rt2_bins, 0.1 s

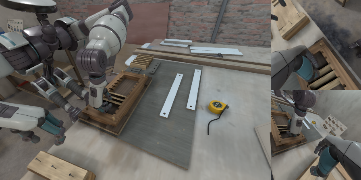R 656 -438 184, 0 0 -100, 86 51 0, 53, tips 21 21 153, 30 94 155, 6 95 155. L 660 -158 80, -1 58 -82, 0 82 58, 9, tips 21 -44 152, 31 -72 154, 5 -74 155. Base. Camera 1013 -480 525, -38 66 -65, 89 44 -8

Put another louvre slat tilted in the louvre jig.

0 128 128 128 128 128 128 142 128 128 128 128 128 128 128 128 128 128 128 135 126 127 128 237 128 128 128 128 128 128 128 128 128 128 128 128
